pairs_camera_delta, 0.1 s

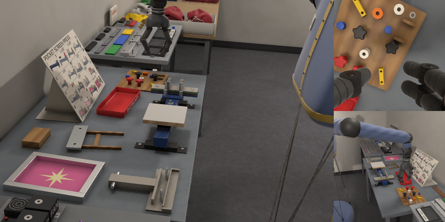R -51 -290 2118, -6 91 41, 98 -2 17, 43, tips 0 -37 177, 15 28 178, -15 28 178. Base. Camera 801, 5 -91 -42

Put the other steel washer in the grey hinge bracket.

position x=-1 y=-15 z=+35 rotation rx=+1.2 ry=-14.8 rz=-6.7 grip=-6 thumb thumb_x=+0 thumb_y=+4 thumb_z=-1 index index_x=+0 index_y=-2 index_z=+0 middle middle_x=+0 middle_y=-2 middle_z=+0 | base forward=+0 left=+0 turn_left=+0.0
